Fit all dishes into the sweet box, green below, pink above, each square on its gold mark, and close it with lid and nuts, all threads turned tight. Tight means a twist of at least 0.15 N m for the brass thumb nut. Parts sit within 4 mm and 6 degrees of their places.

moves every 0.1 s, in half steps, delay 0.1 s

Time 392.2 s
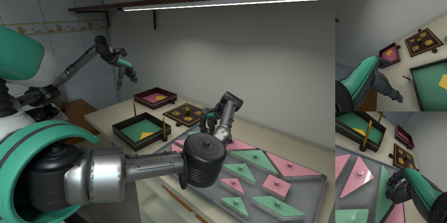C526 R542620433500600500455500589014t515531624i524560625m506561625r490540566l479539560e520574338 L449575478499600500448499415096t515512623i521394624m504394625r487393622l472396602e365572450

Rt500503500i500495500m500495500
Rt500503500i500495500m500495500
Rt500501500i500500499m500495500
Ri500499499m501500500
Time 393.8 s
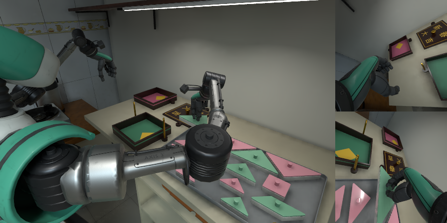C526 R528598438500600500482501598006t515534624i524555626m506555625r490541559l478541553e521566334 L420568488500600500453500411052t515486624i521420626m504419625r488419622l473414610e347571450

R363432543500574500500 L362496542500492500500t500491499i500505499m500503499r500505500l500507499
R363458543501576502500 L364500541500490500500t500501500i500503500m500503500r500502500l500499500
R363480543501576502500e456454591 L370504539500490500500t500497500m500505500r500504500l500503500
R363496543500576500500e436456608 L378508537500492500500t500498500i500503500m500504500e420492455
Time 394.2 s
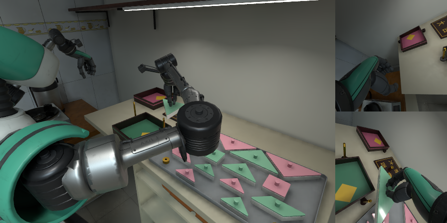C526 R499586448500600500534501594005t515535624i524555626m506555625r490542558l478541552e518556343 L392567497500600500459500409041t515481624i521425625m504424625r488425622l473421609e326573444

R365516543499576498500e417468620 L400512529500494500500t501486498i500506499e435490460
R365532543500576500500e397484623 L427512522500496500500t500499500i500501500e454492469
R376552540500570500500e386502616 L459510511t500495499i500503500m500502500
R392566536500562500500e386520597 L485504504t499505501i500499501m500501500
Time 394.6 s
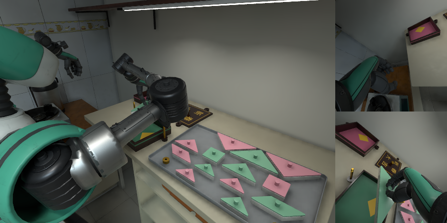C526 R471590458500600500578501563005t515535624i524555626m506555625r490542558l478541552e503549367 L373570503500600500463500407032t515475624i521429625m504427625r488427622l473425609e313571436

R419568524500546500500e409528568 L498502501
R446558515502530499500 Lt500504501m500499500
R474542505502514499500
R492526502
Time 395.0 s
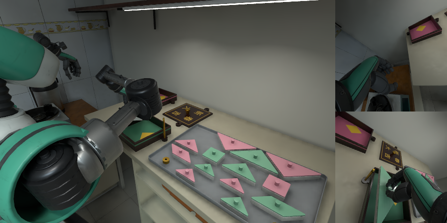C526 R456604463500600500593500537005t515535624i524555626m506555625r490542558l478541552e484554383 L372570503500600500463500407035t515478624i521428626m504428625r488427622l473425609e311571435

hold
hold
R499498498
hold
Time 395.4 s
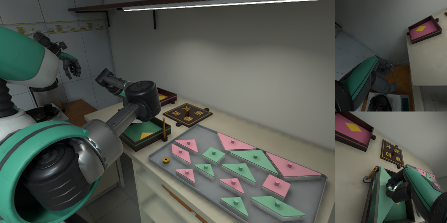C526 R456606463500600500593500537005t515535624i524555626m506555625r490542558l478541552e483556384 L372570503500600500463500407036t515478625i521428626m504427625r488427622l473425609e311571435

hold
hold
R498508501501506498500
R496516501501512496500
R496522501
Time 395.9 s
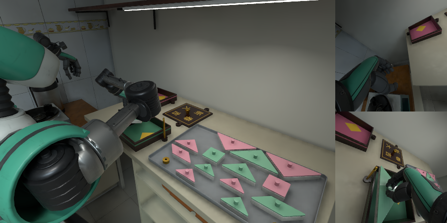C526 R456607463501600500593499535005t515535624i524555626m506555625r490542558l478541552e482557385 L372570503500600500463500407036t515478625i521428626m504427625r488427622l473425609e311571436

R496522501502504499500
R498522501
R498522501500500500500
R499522502
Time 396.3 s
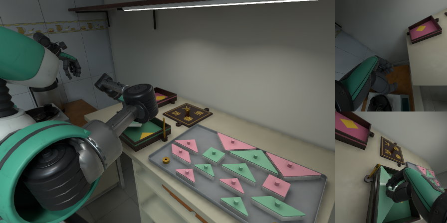C526 R455612464502600501595498531005t515535624i524555626m506555625r490542558l478541552e480559386 L372570503500600500463500407036t515478625i521428626m504427625r488427622l473425609e311571436

R499522502
R498522501
R498520501
R498512501
